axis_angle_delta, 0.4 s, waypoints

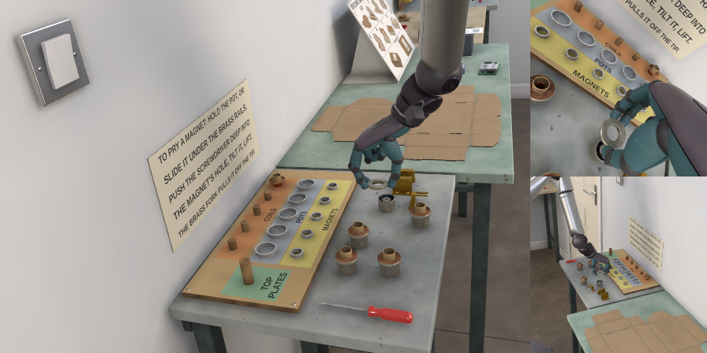R 518 -105 61, -1 -1 -100, 100 9 -1, 34, tips 15 21 124, 23 71 125, 6 70 125, -10 40 61, -21 40 54. Base. Camera 242 772 554, 46 -77 -44, -88 -44 -15

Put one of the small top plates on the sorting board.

position: 5.2 9.9 0.9; rotation: -0.26 0.84 0.48 0.1; gripper: 1.9; thumb: 0.0 0.6 -0.1; index: 0.0 -0.3 -0.1; middle: 0.0 -0.3 -0.1; ring: 0.0 0.1 -0.3; little: 0.0 0.1 -0.2
base: 0.0 0.0 0.0
